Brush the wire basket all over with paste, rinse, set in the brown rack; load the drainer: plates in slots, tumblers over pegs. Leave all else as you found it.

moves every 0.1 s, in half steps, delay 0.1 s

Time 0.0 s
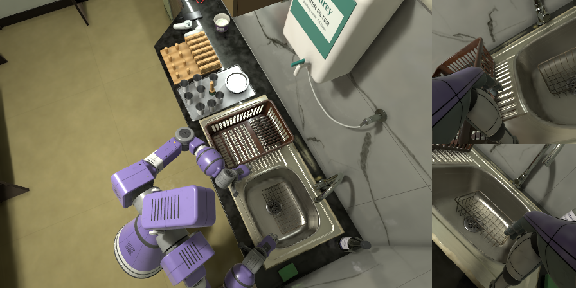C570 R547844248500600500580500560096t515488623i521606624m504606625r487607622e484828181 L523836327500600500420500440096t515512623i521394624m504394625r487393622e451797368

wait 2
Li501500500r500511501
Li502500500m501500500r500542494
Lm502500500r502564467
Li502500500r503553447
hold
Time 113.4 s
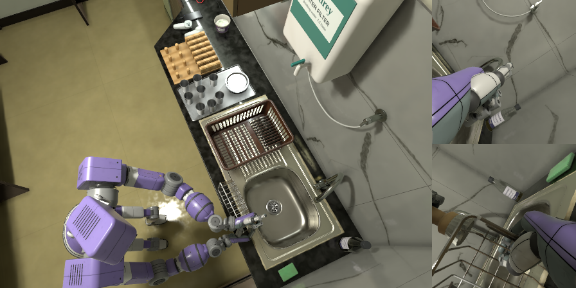C570 R531841273546494589589509455000t514545620i521561624m504552624r487564620e419836215 L543798259579494439439505421000t565405580i522460559m506462554r488464548e435813316

L487512528
L479514545
L476512553
L475514556
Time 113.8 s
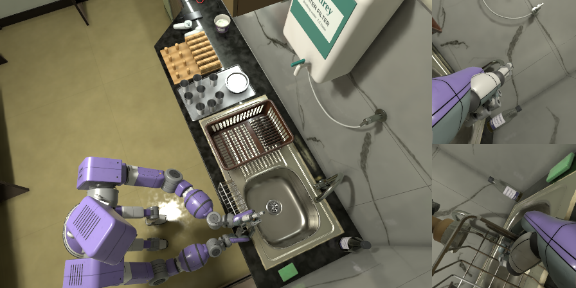C570 R531841273546494589589509455000t514545620i521561624m504552624r487564620e419836215 L540798265579493439439505421000t565405580i522460559m506462555r488464549e433816323

L473512556
L473514558
L475512556
L475514556e473510556
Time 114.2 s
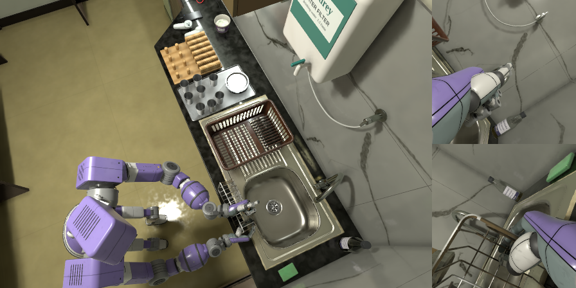C570 R531841273546494589589509455000t514545620i521561624m504552624r487564620e419836215 L535798276579493439439504421000t565405580i522460560m506462555r488464549e428819334

L475512556
L475514556
L473512556
L473512558
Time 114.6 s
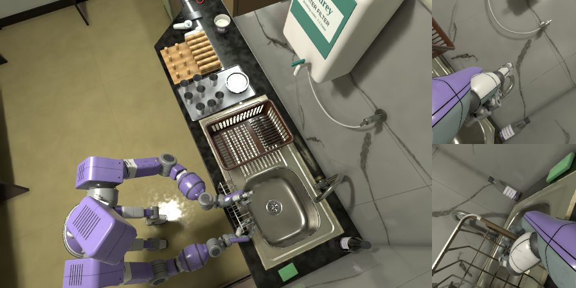C570 R531841273545494589589509455000t514545620i521561624m504552624r487564620e419836216 L531798287579493439439504421000t565405580i522460559m506462555r488464549e424820345

L473512556
L475512556
R502500498 L474512554
L473512556
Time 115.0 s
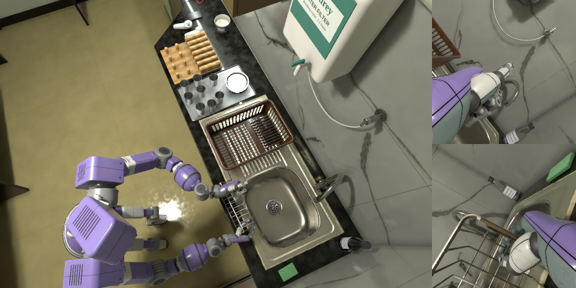C570 R531841273545494589589509455000t514545620i521561624m504552624r487564620e419836215 L526798298579493439439504421000t565405580i522460559m506462555r488464549e417820355

L474510552
L481504543
L489496526
Rt505511495 L506490483
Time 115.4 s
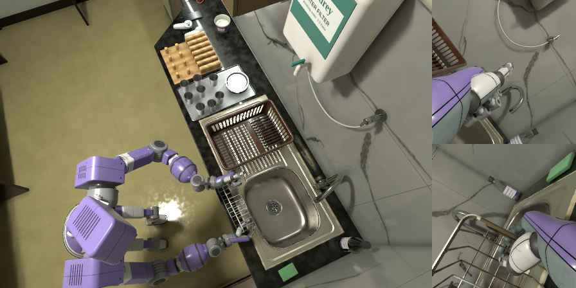C570 R531841273545494589589509455000t514545620i521561624m504552624r487564620e419836215 L522799307579494439440504420000t565405580i522460559m505462555r488464548e412819362

L525488444
L537494423
L538498417
L538500415e548498428
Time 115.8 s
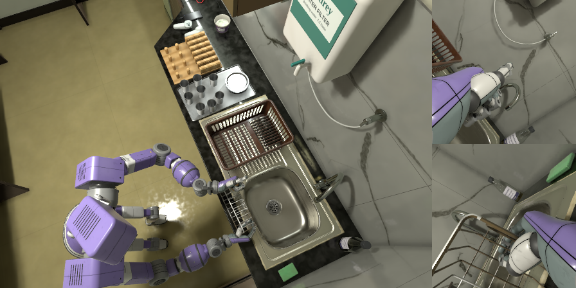C570 R532841273545494589589509455000t514545620i521561624m504552624r487563620e419836215 L527797295579493439439504421000t565405580i522460559m505462554r488464548e421820349

L536500417e546492428
L536500419
L538500417
L538500415
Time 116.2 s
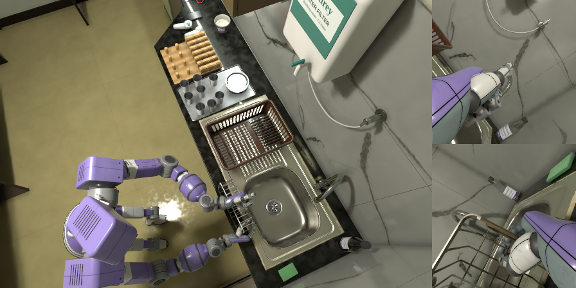C570 R532841273545494589589509455000t514545620i521560624m504552624r487563620e420836215 L535797277579493439440504420000t565405580i522460559m505462554r488464548e430818332

L536502419
L528508434
L518516453
L504516485
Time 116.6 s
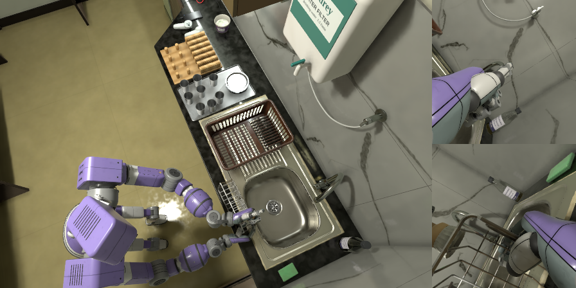C570 R532841273545494589589509455000t514545620i521560624m504552624r487563620e420836215 L542798261579493439439505421000t565405580i522460559m505462554r488464548e435814317

L494514513
L484514534e489514540
R500500500502500502500 L478512549
L475514559
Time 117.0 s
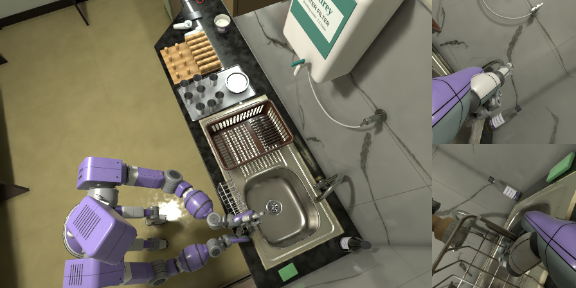C570 R531841273545494589589509455000t514545620i521560624m504551624r487563620e419836215 L541798264579493439439505421000t565405580i522460559m506462555r488464549e433816323

L473514560
L473512558
L473512558
L475512558
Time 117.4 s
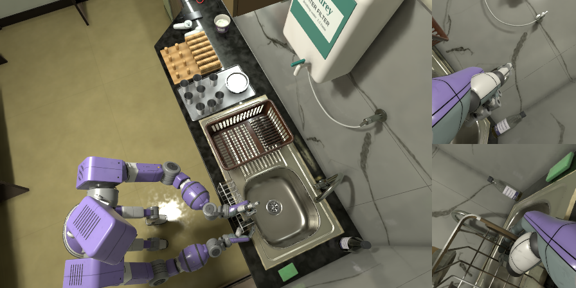C570 R531841273545494589589509455000t514544620i521560624m504551624r487563620e419836215 L536798275579493439439504421000t565405580i522460559m506462555r488464549e429819334

L476512551
L482512536
hold
hold
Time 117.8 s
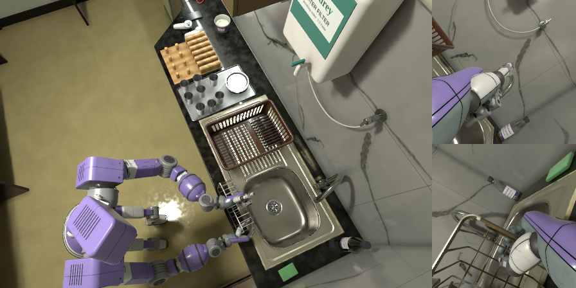C570 R531841273545494589589509455000t514544620i521560624m504551624r487563620e419836215 L532799283579493439439504421000t565405580i522460559m506462555r488464549e426820340

hold
L489510524
L479510545e475504543
L473512558e468502552
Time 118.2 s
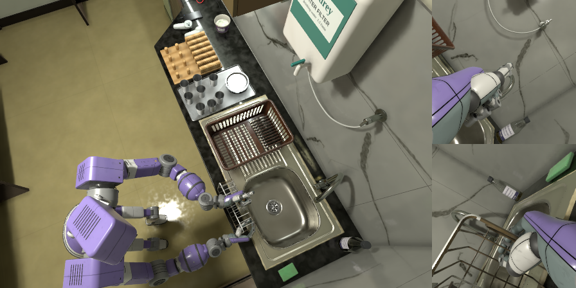C570 R531841273545494589589509455000t514544620i521560624m504551624r487563620e419836215 L531799286579493439439505421000t565405580i522460559m506462555r488464549e424820344

L473512556
L475510556
L473512556
L473510556
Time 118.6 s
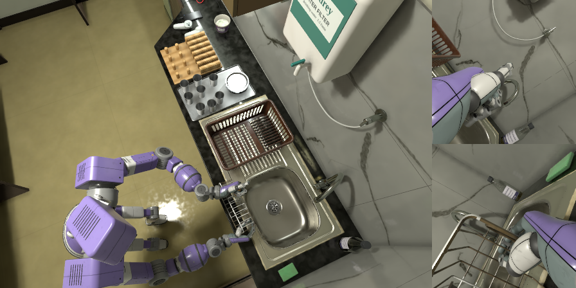C570 R531841273545494589589509455000t514544620i521560624m504551624r487563620e419836215 L526799297579493439440504420000t565405580i522460559m506462555r488464549e418819354

L472510554
L478504547
L484500530
L503492492
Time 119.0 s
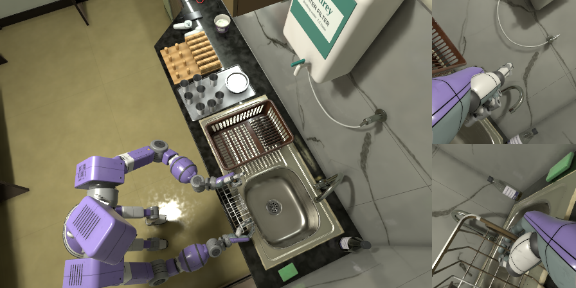C570 R531841273545494589589509455000t514544620i521560624m504551624r487563620e419836215 L522799307579494439440504420000t565405580i522460559m506462555r488464548e413818362

L521488455
L533490427
L536496419
L538500417
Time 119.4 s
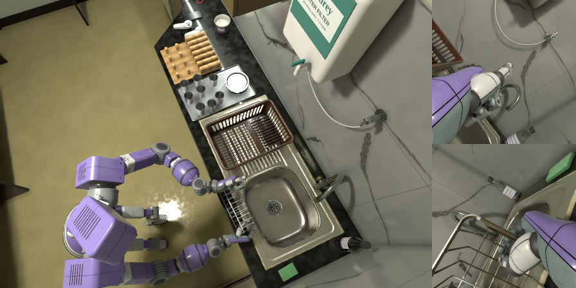C570 R532841273545494589589509455000t514544620i521560624m504551624r487563620e419836215 L526797296579493439439504421000t565405580i522460559m505462554r488464548e421819350

L538500417
L538500415e543488424
R500500500 L536500417e541484424
L536498419e537482421
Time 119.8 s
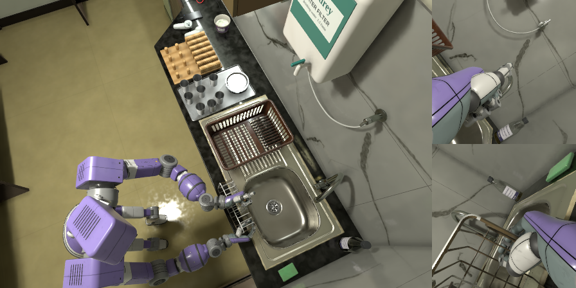C570 R532841273545494589589509455000t514544620i521560624m504551624r487563620e419836215 L535797278579493439440505421000t565405580i522460559m505462554r488464548e430818334

L536502419e532480417
L532506430
L523514445
L509516477
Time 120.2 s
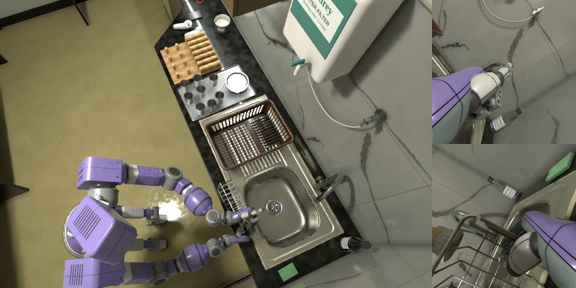C570 R532841273545494589589509455000t514544620i521560624m504551624r487563620e420836215 L542798262579493439439504421000t565405580i522460559m505462554r488464548e435814318

L495514507
L484514530
L478514547
L475514559
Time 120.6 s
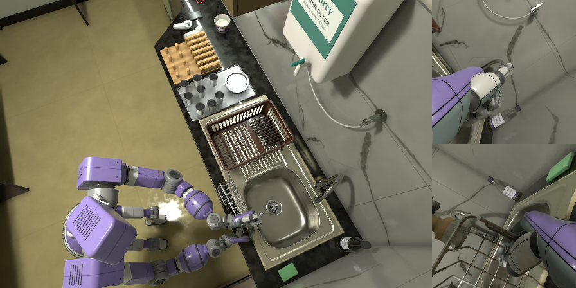C570 R531841273545494589589509455000t514544620i521560624m504551624r487563620e419836215 L541798263579493439439505421000t565405580i522460559m506462555r488464549e433816322

L473514560
L473512558e477516559
L475514558
L475512558
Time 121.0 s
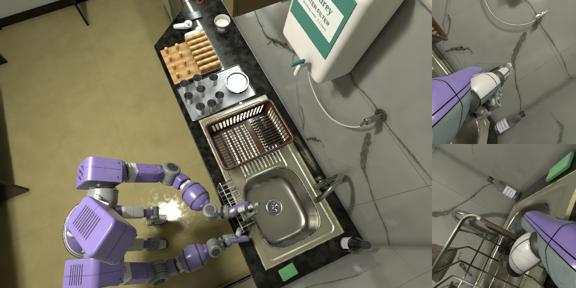C570 R531841273545494589589509455000t514544620i521560624m504551624r487563620e419836215 L536798274579493439439505421000t565405580i522460559m506462555r488464549e429818333

L473514558
L473512556
L473512558
L473510558
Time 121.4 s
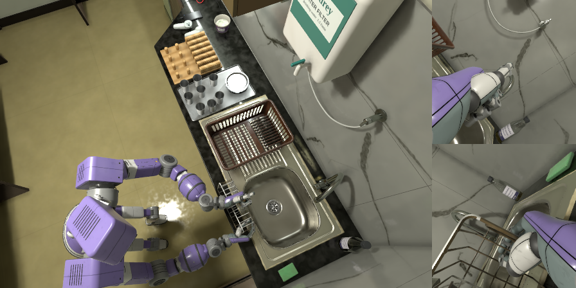C570 R531841273545494589589509455000t514544620i521560624m504551624r487563620e419836215 L531799285579493439439504421000t565405580i522460559m506462555r488464549e424820344

L473512558
L473510556
L473512556
L472510554
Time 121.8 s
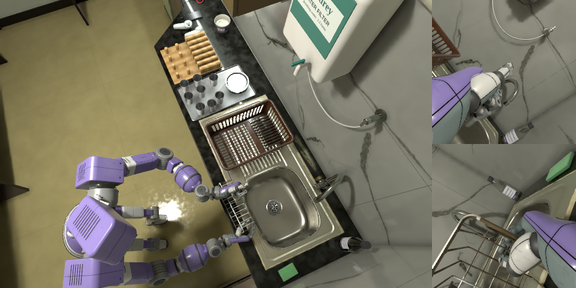C570 R531841273545494589589509455000t514544620i521560624m504551624r487563620e419836215 L526799296579493439439504421000t565405580i522460559m506462555r488464549e418820354

L473512556e464494549
L476510549
L479512541
L485510526
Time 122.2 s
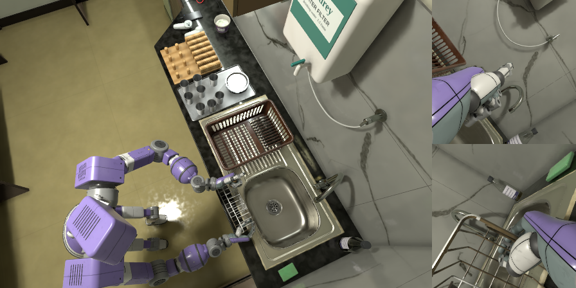C570 R531841273545494589589509455000t514544620i521560624m504551624r487563620e420836215 L522799307579493439440504420000t565405580i522460559m506462555r488464549e413818362

hold
hold
hold
L494498499498498498500
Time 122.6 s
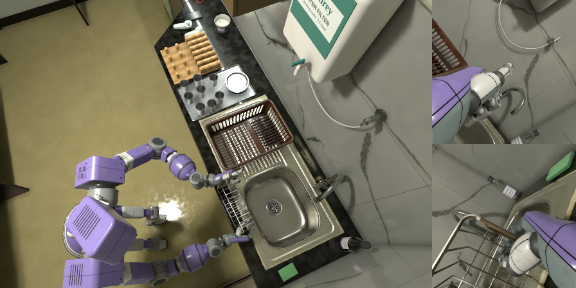C570 R531841273545494589589509456000t514544620i521560624m504551624r487563620e420836215 L521799309579494439439505421000t565405580i522460559m506462555r488464549e412818363

L487482494497496494500
L469460480498490486500
L451446462499482478500
L435464448497478476500
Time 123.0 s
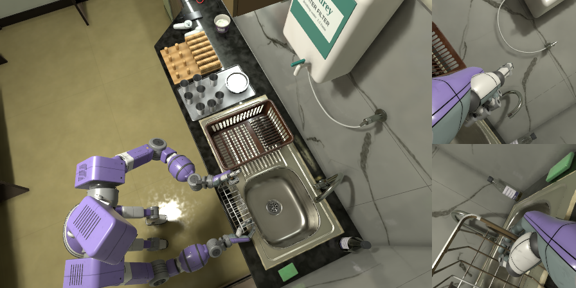C570 R532841273545494589589509455000t514544620i521560624m504551624r487563620e420836215 L516793306582488444444508417000t565405580i522460559m505462554r488464548e412821359

L426490439497476476500
L426526439497476476500e477558428
L433558450497478478500e468550437
L445584466499482478500e464542454
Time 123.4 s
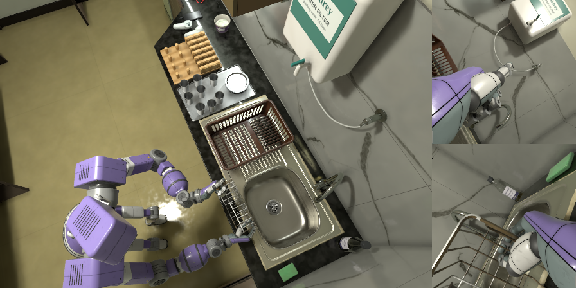C570 R532841273545494589589509455000t514544620i521560624m504551624r487563620e420836215 L501793294587473459461514409000t565405580i522460559m505462554r488464548e407833345

L460596485503486475500e468530470
L474600503507490471500e479518480
L484596518510492467500e494508485
L494582531512492464500e508500485
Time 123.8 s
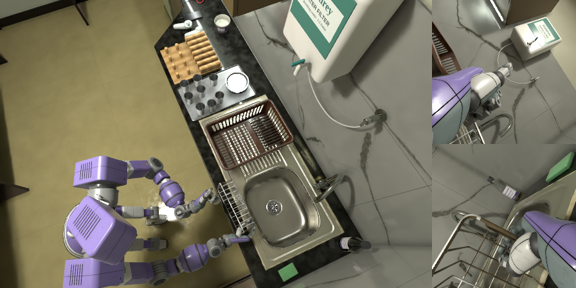C570 R532841273545494589589509455000t514544620i521560624m504551624r487563620e420836215 L494812293584457467475523406000t565405580i522460559m505462554r488464548e402837340

L500568534510494467500
L503556528507498477500
L504548518504498487500
L503532510
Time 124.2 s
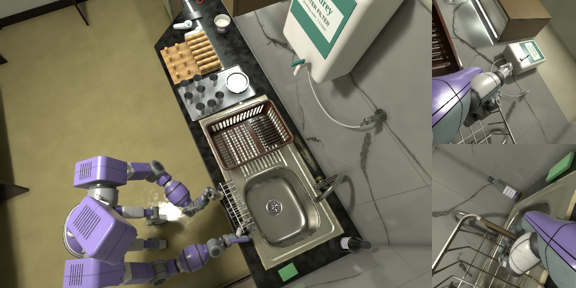C570 R532841273545494589589509455000t514544620i521560624m504551624r487563620e420836215 L493826299574442466484534407000t565405580i522460559m505462554r488464548e406837335

L502520504500500498500
L502508502500500500500
hold
hold
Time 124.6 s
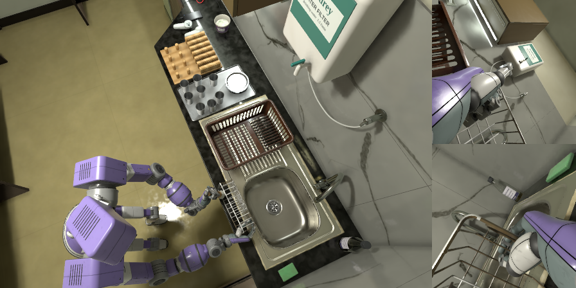C570 R531841273546493589589509455000t514544620i521560624m504551624r487563620e419836215 L493829300573441466485535408000t565405580i522460559m505462554r488464548e406837334

hold
L510508501496502499500
L518510498492506499500
L524512483482514498500
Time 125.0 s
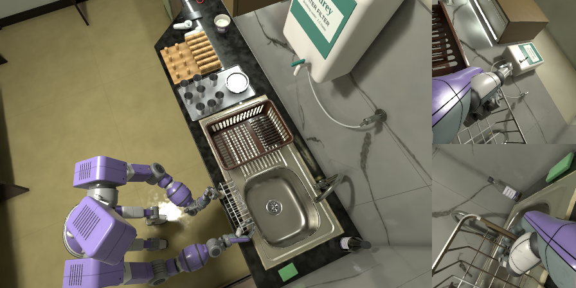C570 R531841273546493589589509455000t514545620i521560624m504551624r487563620e419836216 L494828299573441466484534407000t565405580i522460559m506462554r488464548e407837333

L528514468471522495500
L529516458465528496500
L529518456463530494500
L529522456461528493500
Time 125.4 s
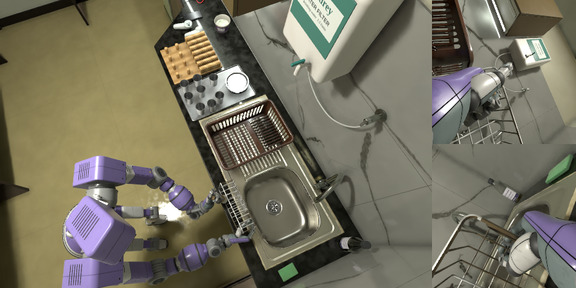C570 R531841272546493588589509454000t514545620i521560624m504552624r487563620e419836217 L499828293569437465471521407000t565405580i522462560m506462553r489463548e411836326

L529518454459528491500
L525518457459528495500e532480432
L527520456459528495500e538472431
L529522458459528493500e539466425
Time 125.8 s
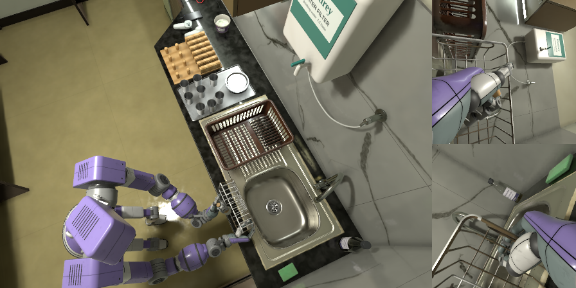C570 R531841273546493588589509454000t515545620i521560624m504552624r487564620e419836217 L504827283561428468454501411000t566405580i522462561m506462553r489463549e417832315

L528522462461526493500e532464419
L517520474471518493500e520474431
hold
L492518515500494496500
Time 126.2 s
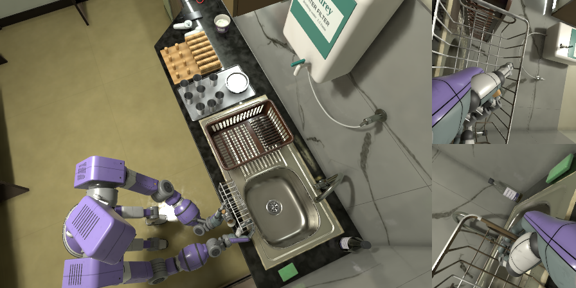C570 R531841273546493589589509455000t514545620i521560624m504552624r487563620e419836216 L508828276556422472442486420000t566405579i523462561m506462554r489464549e422828307

L478516537516480498500
L474512552526474501500
L475510556531474502500
L475512556532474502500
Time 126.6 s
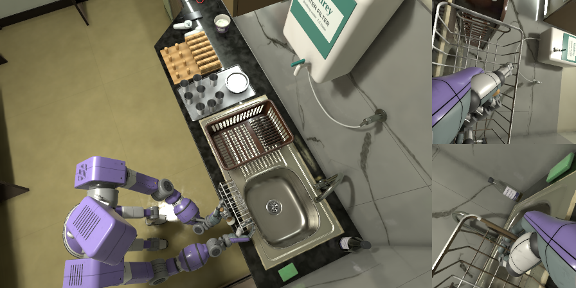C570 R532841273546493589589509455000t515545620i521560624m504552624r487563620e419836216 L505828282559425471452495413000t566405579i523461560m506463554r488464550e419831316

L476512553532472502500
L476512553535472504500e486506552
L477512555537472504500e487502556
L477512555534474502500e485502554
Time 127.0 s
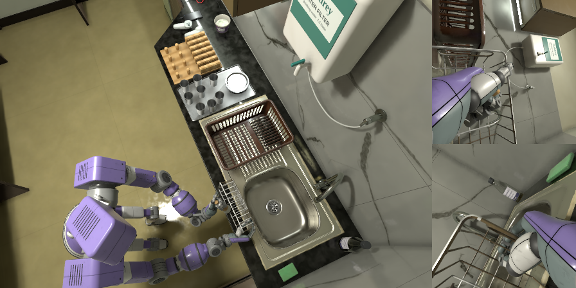C570 R532841273546492588589509455000t514545620i521560624m504552624r487563620e419836217 L500828291567433468469514406000t566405579i523461560m506463554r488464549e416832327

L478510547531476502500e484504546
L486510530520484502500
L495508509506496499500
L508508485492510499500
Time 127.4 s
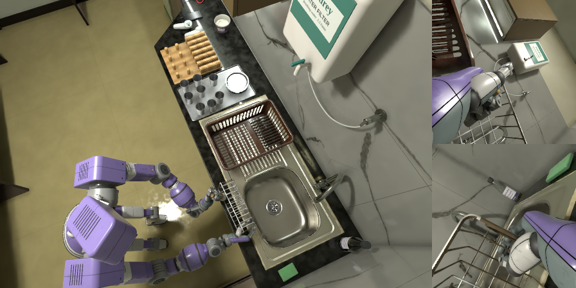C570 R532841273546493589589509455000t514545620i521560624m504552624r487563620e419836216 L496829299572439467481529406000t566405579i522461560m506463554r488464549e414833333

L518508468480520498500
L523510457472524499500
L527512454466526498500
L527514456465528496500
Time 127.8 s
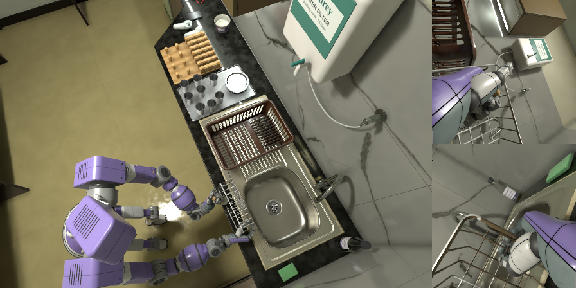C570 R531841273546493589589509455000t514545620i521560624m504552624r487563620e419836216 L499828292567434466469518406000t566405580i522462560m506462553r488463548e416832326

L529516456463528494500
L529518458461528495500e523484425
L529520456461528495500e528476420
L529520458463526492500e526472416
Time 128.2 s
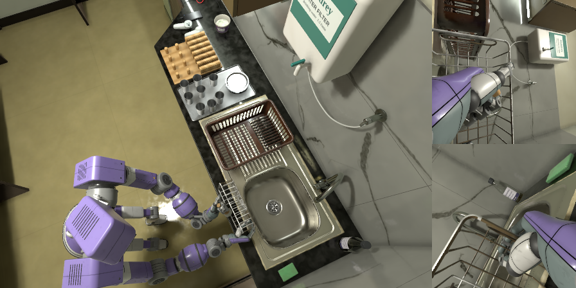C570 R531841273546492589589509455000t514545620i521560624m504552624r487564620e419836216 L504828282561427469452498412000t566406580i523462560m506462553r489464549e420829315

L525518461465524492500e518474413
L513516478477514495500
L500512496492502499500
L488508516508490503500
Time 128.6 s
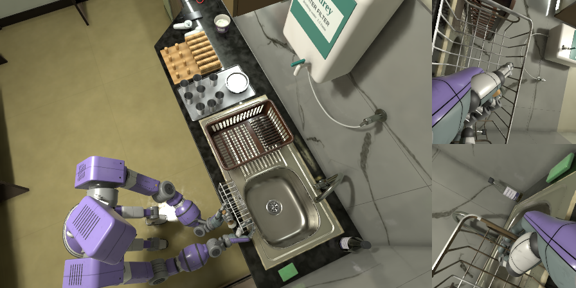C570 R532841273546493589589509455000t514545620i521560624m504552624r487563620e419836216 L508828276556421474442485420000t566405579i523461560m506462553r488464549e423827308

L483504526517484504500
L494506513506492501500
L505510493494506497500
L514514480485516496500
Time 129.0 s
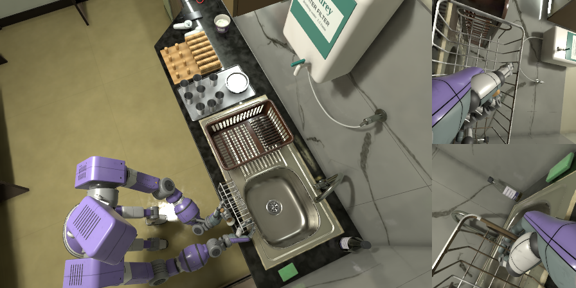C570 R532841273546493589589509455000t514545620i521560624m504552624r487563620e419836215 L507828278558423474447488416000t566405579i523461560m506462553r488464549e422828310

L515516476481516494500
L510514483485510496500
hold
hold
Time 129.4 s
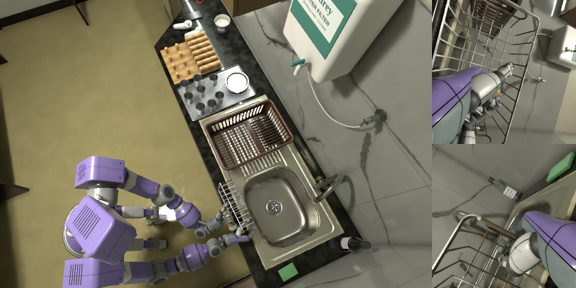C570 R531841273545493589589509455000t514545620i521560624m504552624r487563620e419836216 L509828274553419476439482423000t566405579i523461560m506462553r488464549e423825302

hold
L499502504
L501492506502500502500
L512486513507498505500
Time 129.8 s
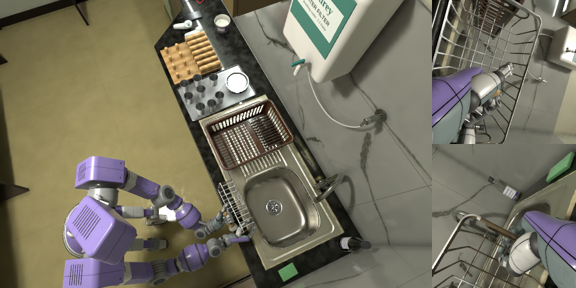C570 R532841273545493589589509455000t514545620i521560624m504552624r487563620e419836215 L509828275553419477439482423000t566405579i522462560m506462553r488464549e423826304

L524486515509496509500
L526502511509496507500
L519516506504498503500
L510518501502500502500
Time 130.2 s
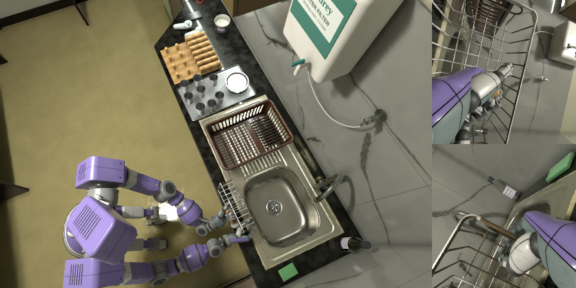C570 R532841273545493589589509455000t514545620i521560624m504552624r487563620e420836215 L514827277557423473441484421000t566405580i522462560m506463553r488464549e425824305

L504520500
L500520502
hold
hold
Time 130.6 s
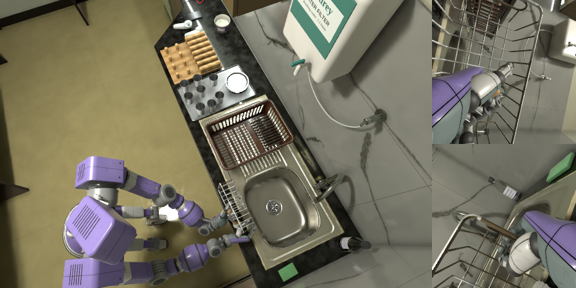C570 R532841273545493589589509455000t514545620i521560624m504552624r487563620e419836216 L515828277557423473441484421000t566405579i522461560m506462554r488464550e425823302

hold
L499516504495494509500
L505514507492488513500
L516512512493492511500
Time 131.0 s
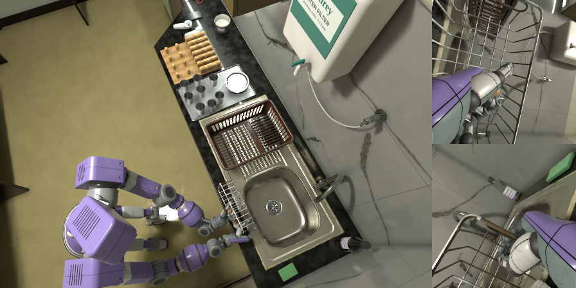C570 R532841273545493589589509455000t514545620i521560624m504552624r487563620e420836215 L516828278561424477445480419000t566405579i522461560m506462554r488464550e425823302

L522510511
L507510505
L486508498500498500500
L477508495
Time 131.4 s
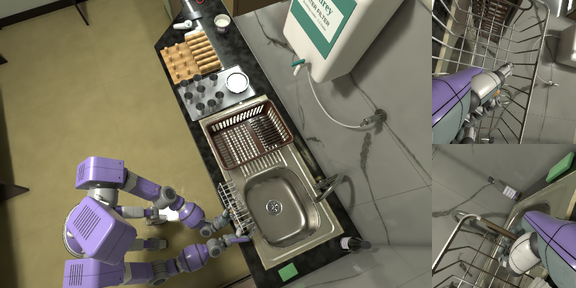C570 R532841273545493589589509455000t514544620i521560624m504551624r487563620e419836215 L518829279563425480447477419000t566405579i522462560m506462553r488464549e425823300

L481508494e496508519
L500510500e506494503
L521510507e510482481
L519508508e504488483
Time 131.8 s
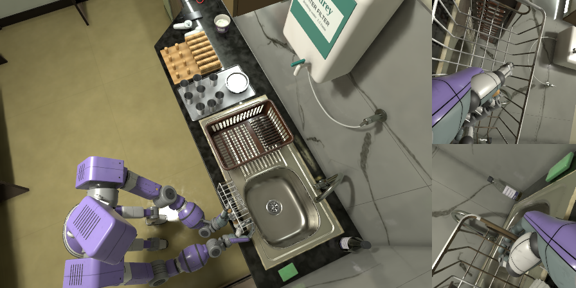C570 R531841273545494589589509455000t514544620i521560624m504551624r487563620e420836215 L518829279562424480447478418000t566405579i522461560m505463553r488464549e426821299

L507506505e498500500
L485508496e493514521
L473510491e490518529
L485508496e494510513
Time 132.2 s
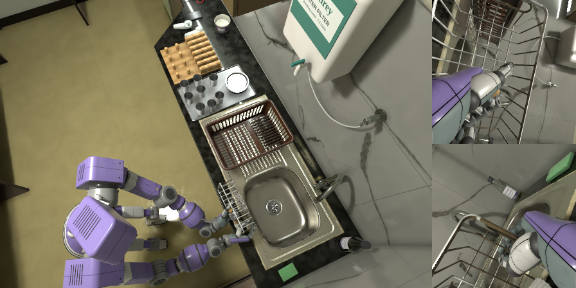C570 R531841273545494589589509455000t514544620i521560624m504551624r487563620e419836215 L516829278563425480447477418000t566405579i522462560m505462553r488463550e426823302

L504508501e499498492
L517508508e502490484
L517506508e502490484
L498508502e497504508
